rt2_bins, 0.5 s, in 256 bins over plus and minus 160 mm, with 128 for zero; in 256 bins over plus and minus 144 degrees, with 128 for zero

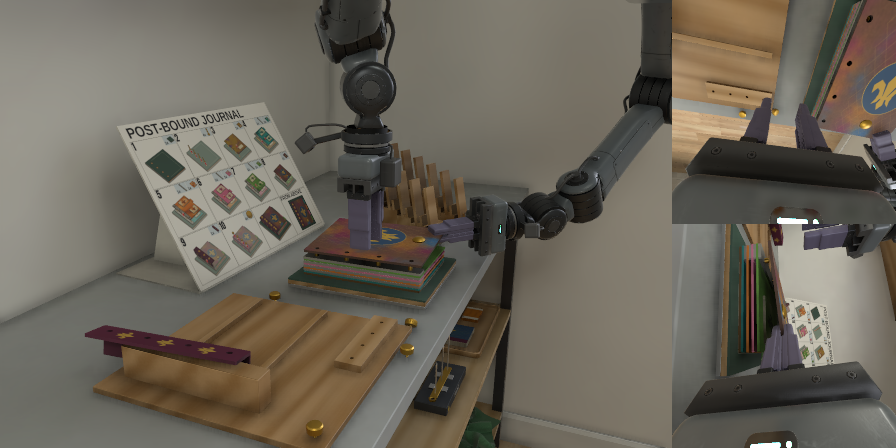R 336 13 894, 76 64 -6, 1 9 100, 3. L 385 227 948, 0 0 -100, 0 -100 0, 36. Base. Camera 87 997 1220, 39 -87 -29, -91 -41 -1

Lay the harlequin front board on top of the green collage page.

0 129 128 125 127 128 128 255 128 128 128 128 128 128 158 128 128 128
